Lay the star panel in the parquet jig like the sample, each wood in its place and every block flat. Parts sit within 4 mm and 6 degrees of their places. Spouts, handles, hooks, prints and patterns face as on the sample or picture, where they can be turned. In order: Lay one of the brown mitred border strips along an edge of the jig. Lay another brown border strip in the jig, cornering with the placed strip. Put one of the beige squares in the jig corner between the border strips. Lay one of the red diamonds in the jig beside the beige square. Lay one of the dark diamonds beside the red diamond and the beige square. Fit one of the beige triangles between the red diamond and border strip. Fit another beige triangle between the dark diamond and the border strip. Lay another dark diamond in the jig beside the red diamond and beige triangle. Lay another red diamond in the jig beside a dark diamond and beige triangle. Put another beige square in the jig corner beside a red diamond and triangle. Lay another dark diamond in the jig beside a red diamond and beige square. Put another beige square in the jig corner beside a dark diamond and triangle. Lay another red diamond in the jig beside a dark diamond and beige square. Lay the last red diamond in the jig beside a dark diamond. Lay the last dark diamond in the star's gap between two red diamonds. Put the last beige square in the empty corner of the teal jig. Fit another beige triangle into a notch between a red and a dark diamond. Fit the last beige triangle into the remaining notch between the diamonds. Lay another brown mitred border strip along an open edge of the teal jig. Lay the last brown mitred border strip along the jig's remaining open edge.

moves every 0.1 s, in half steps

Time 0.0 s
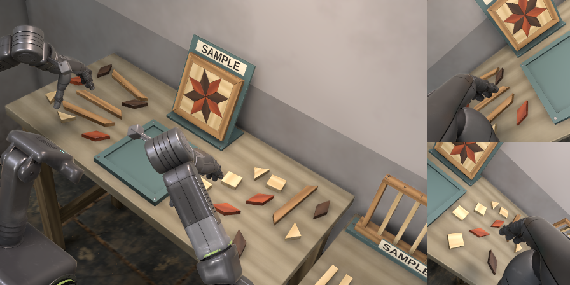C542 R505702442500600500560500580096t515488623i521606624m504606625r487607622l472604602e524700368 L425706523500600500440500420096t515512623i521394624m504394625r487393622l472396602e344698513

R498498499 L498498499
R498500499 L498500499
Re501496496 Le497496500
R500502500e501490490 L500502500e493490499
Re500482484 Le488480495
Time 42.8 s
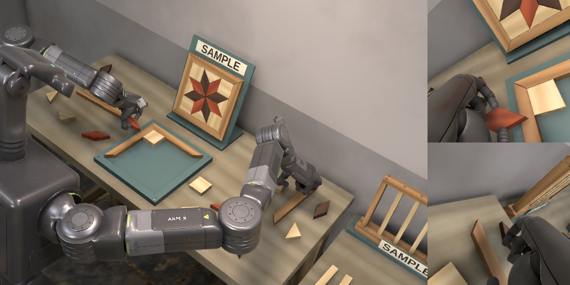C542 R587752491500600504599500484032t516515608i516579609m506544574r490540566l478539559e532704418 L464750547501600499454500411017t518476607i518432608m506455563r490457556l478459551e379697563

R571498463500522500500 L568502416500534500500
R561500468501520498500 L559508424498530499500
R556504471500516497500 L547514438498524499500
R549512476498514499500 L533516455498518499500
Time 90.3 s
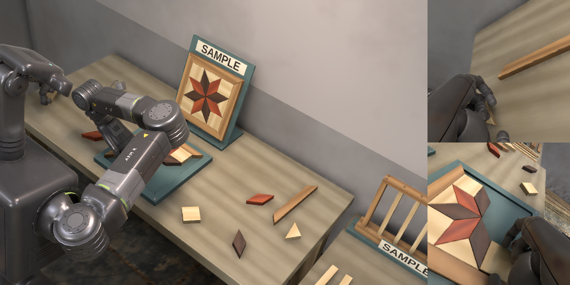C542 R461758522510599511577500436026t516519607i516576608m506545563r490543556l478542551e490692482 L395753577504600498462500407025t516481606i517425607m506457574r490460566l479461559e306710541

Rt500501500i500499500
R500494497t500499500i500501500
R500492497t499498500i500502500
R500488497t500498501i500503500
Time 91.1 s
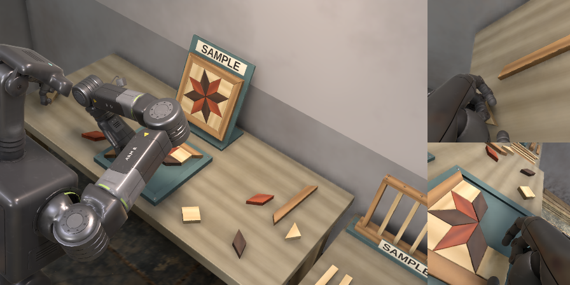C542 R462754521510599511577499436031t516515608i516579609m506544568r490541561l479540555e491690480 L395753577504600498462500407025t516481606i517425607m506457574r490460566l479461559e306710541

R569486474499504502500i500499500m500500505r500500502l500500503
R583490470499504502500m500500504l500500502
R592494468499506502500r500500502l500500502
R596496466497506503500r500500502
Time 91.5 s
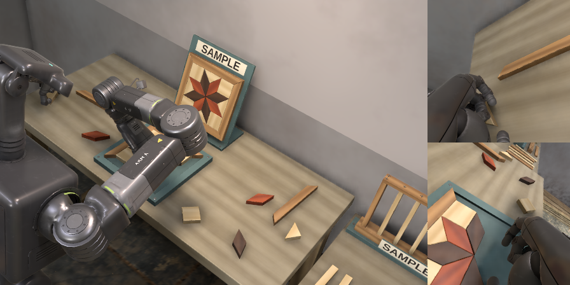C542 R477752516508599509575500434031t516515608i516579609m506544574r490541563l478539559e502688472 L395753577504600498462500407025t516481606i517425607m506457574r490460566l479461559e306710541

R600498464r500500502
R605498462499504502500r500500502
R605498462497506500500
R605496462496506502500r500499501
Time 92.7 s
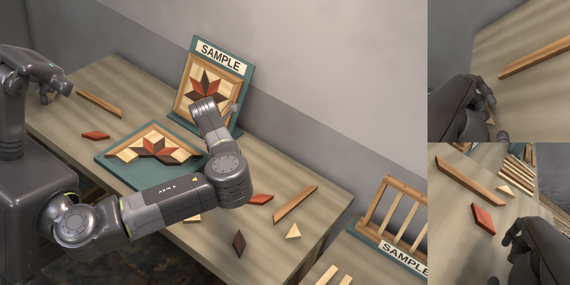C542 R539752495504600504567500426031t516515608i516579609m506544574r490540566l479539559e526690436 L395753577504600498462500407025t516481606i517425607m506457574r490460566l479461559e306710541

R599508466499504502500
R589516468499504502500
R572526474499504502500
R552530481
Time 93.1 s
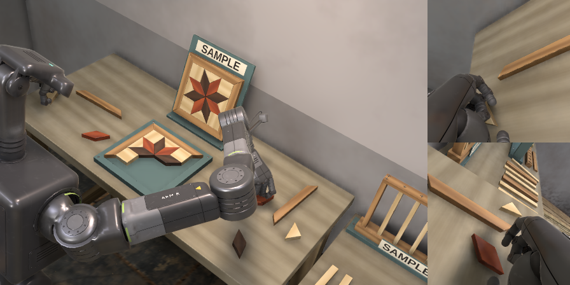C542 R556755489502600503565501424031t516515608i516579609m506544574r490540566l479539559e528693431 L395753577504600498463500407025t516481606i517425607m506457574r490460566l479461559e306710541

R526522488498502499500
hold
R498498499
hold
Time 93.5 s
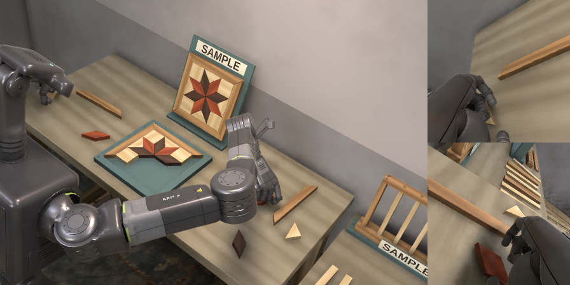C542 R560758488503600502564500423031t516515608i516579609m506544574r490540566l479539559e529695430 L395753577504600498462500407025t516481606i517425607m506457574r490460566l479461559e306710541

Rt500500499i500500499
R498508499t500503499
R498520499t500502500i500498500r500500499
R498524499t500502499i500497499r499500500
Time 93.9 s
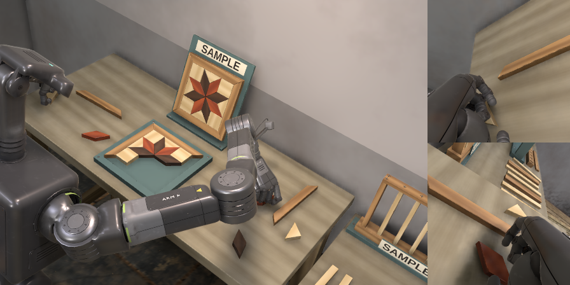C542 R560760488503600502564500423029t516517607i516578608m506544574r490540566l479539559e529696431 L395753577504600498463500407025t516481606i517425607m506457574r490460566l479461559e306710541

R498516499i500499499
R498506499i500499499
Rt500502500i500498500
Rt501505499i501495499m500500498r501501498l501500498
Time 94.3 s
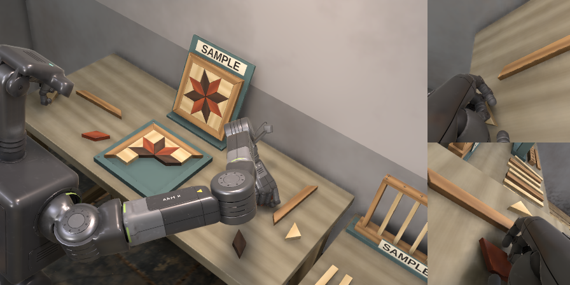C542 R559762488503600502564500423026t516518606i516576607m506544574r489540566l478539559e529697431 L395753577504600498462500407025t516481606i517425607m506457574r490460566l479461559e306710541

Rt501508498i501492498m500500497r501500497
Rt500499500i500501500m500500501r500500501l500500501
Rt500499501i500499502r500500502
Rt501504501i500497502
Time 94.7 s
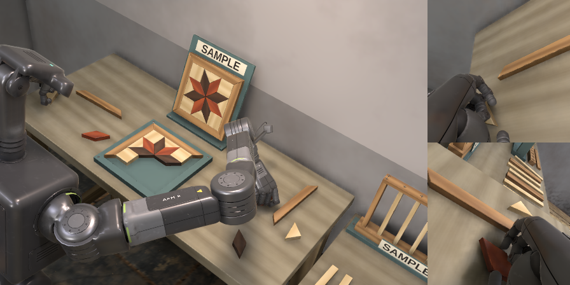C542 R559762488503600502564500423022t516521606i517572607m506544574r490540566l479539559e529697431 L395753577504600498462500407025t516481606i517425607m506457574r490460566l479461559e306710541

Rt501507500
Rt501504500i501495500
Rt500500499i501498499
Rt500502499i501495498m500500498r500500498l501500498
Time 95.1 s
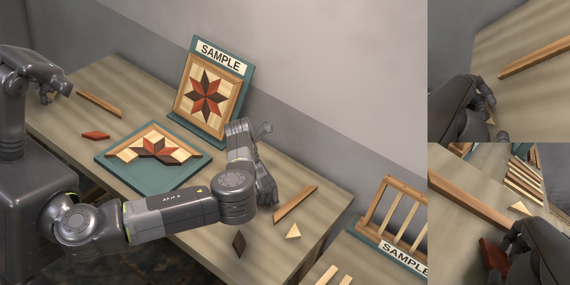C542 R559762488503600502564500423017t517524607i517569608m506544574r490540566l478539560e529697431 L395753577504600498463500407025t516481606i517425607m506457574r490460566l479461559e306710541

Rm500500497r500500497
Rt500504499i500495498m500500497l500500497
R500492497t500505498i500494498m500500497r500500497
R501472498t500506498i501494498m500500497r500500497l500500498
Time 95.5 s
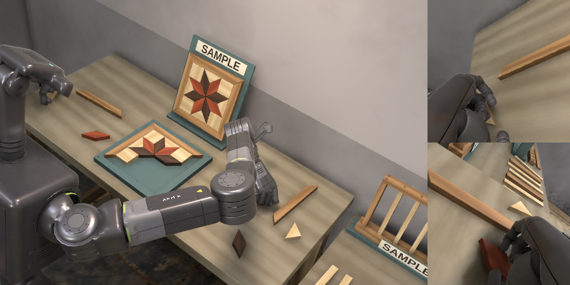C542 R559762488503600502564500423017t517524607i517568608m506544571r490540563l479540557e529697431 L395753577504600498463500407025t516481606i517425607m506457574r490460566l479461559e306710541

R496452499i501493498m500500497r500500497l501501498
R478444505t500507498i501492497m500500497r500500497l501501498
R454452511500498500500
R431464520500496500500t501509497i502491496m500500497r500501498l500500498
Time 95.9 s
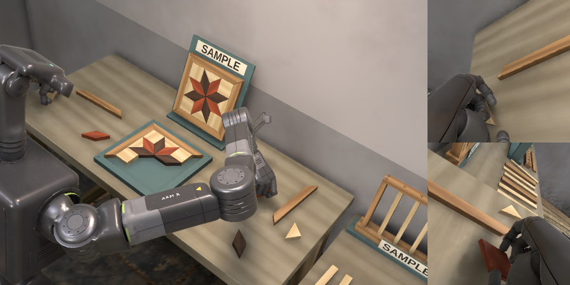C542 R556753489503600502564500424017t517524607i517568608m506544567r490540560l479540554e528693431 L395753577504600498462500407025t516481606i517425607m506457574r490460566l479461559e306710541

R416478526500494500500
R405488530m500500497r499501498l500500498
R399492530499494502500
R396496530500494503500
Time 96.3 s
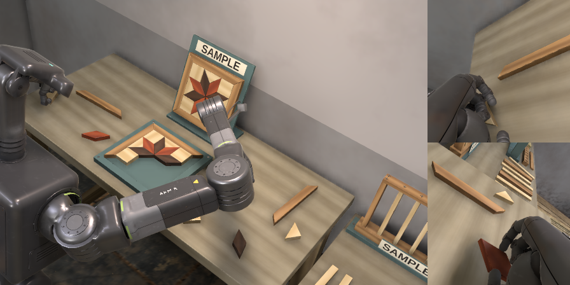C542 R538750495503600502567499426017t517524607i518568608m506544564r490541557l479540552e526691436 L395753577504600498463500407025t516481606i517425607m506457574r490460566l479461559e306710541

R396498530500494503500t500509497m500501499r500501499l500501499
R396498530499494502500
R398498532499494502500
R398500532499494502500
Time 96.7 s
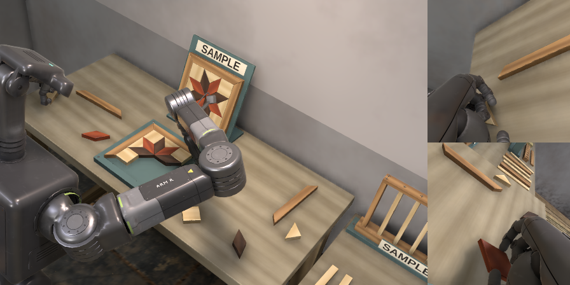C542 R517750502502600502570499429017t517524607i518568608m506545563r490542557l478541551e522690447 L395753577504600498463500407025t516481606i517425607m506457574r490460566l479461559e306710541

R398500532502494501500
R399500530502494501500
R399498530500494503500
R400498529499494502500
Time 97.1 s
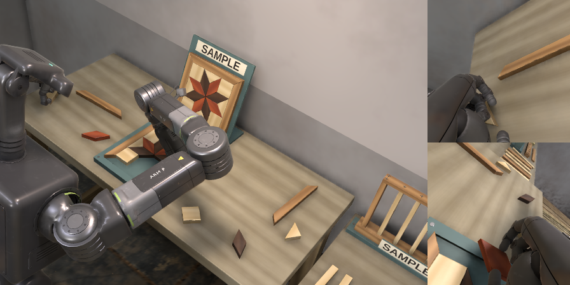C542 R497750508502600502573500432017t517524607i518568608m506545563r490542557l478541551e515690459 L395753577504600498463500407025t516481606i517425607m506457574r490460566l479461559e306710541

R400500529
R403502528500494500500r500501499
R413508526
R428514521500496503500
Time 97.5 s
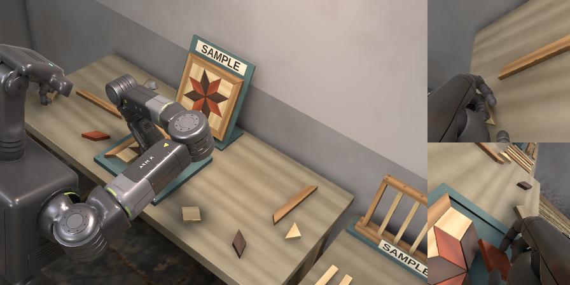C542 R478751515502600501576499435017t517524607i518568608m506545563r490543556l478541551e504689471 L395753577504600498463500407025t516481606i517425607m506457574r490460566l479461559e306710541

R449518514500498503500
R474510507
hold
R500498497
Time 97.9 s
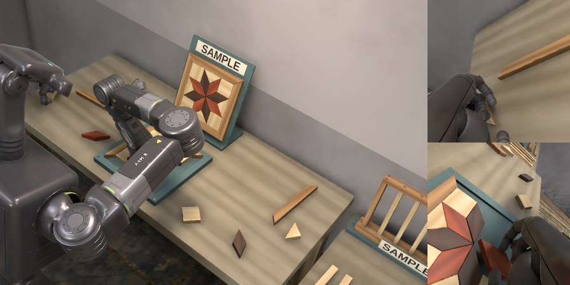C542 R471753517501600501576500435017t517524607i518568608m506545563r490543556l478541551e499691475 L395753577504600498463500407025t516481606i517425607m506457574r490460566l479461559e306710541

hold
hold
R500502497503500497500
R497510495508502494500
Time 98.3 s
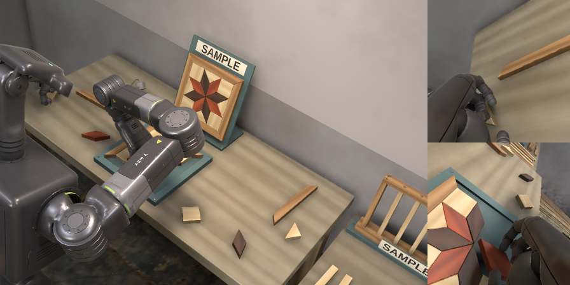C542 R471754517502600502576500435017t517524607i518568608m506545563r490543556l478541551e499691475 L395753577504600498462500407025t516481606i517425607m506457574r490460566l479461559e306710541

R497514495508502494500
R500514494
R500512500
R500512503
